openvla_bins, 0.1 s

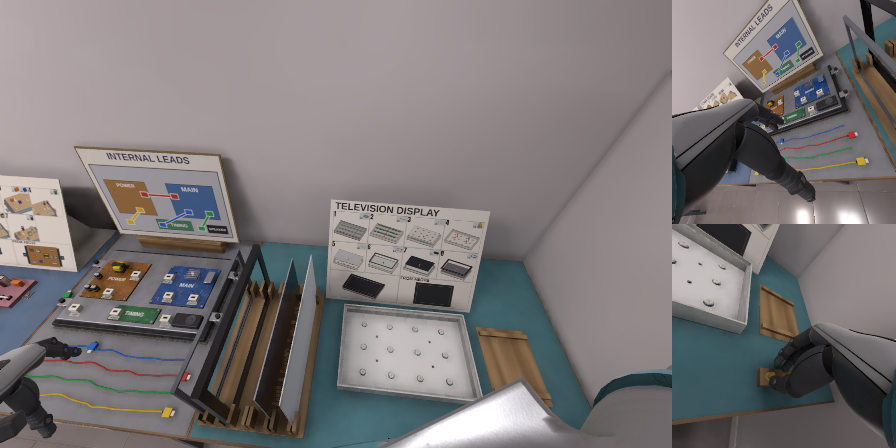R 374 446 548, 0 71 70, 62 -55 56, 16, tips 15 32 124, 24 63 125, 6 63 125. L -448 266 449, 0 71 70, 35 66 -67, 96, tips 15 12 123, 21 -106 124, 4 -106 125. Base. Head -20 45. Camera 751, 0 -71 -70

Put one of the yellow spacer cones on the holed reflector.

128 131 131 128 128 128 34 128 128 128 128 128 128 128 128 128 128 128 128 128 128 128 255 128 128 128 128 128 128 128 128 128 128 128 128 128 128
